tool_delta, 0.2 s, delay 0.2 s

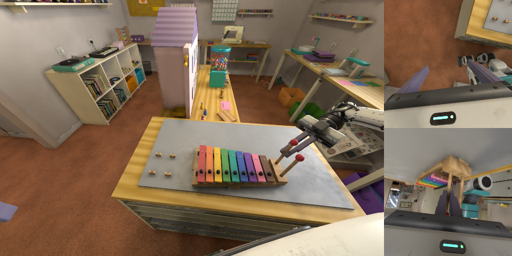R 364 412 291, -80 47 -36, 41 0 -91, 10. L -416 279 45, 0 100 0, 97 0 24, 128. Base. Head -14 44. Camera 538, 0 69 72, 100 0 0

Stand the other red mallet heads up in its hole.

R512500506500500500490 L500500500
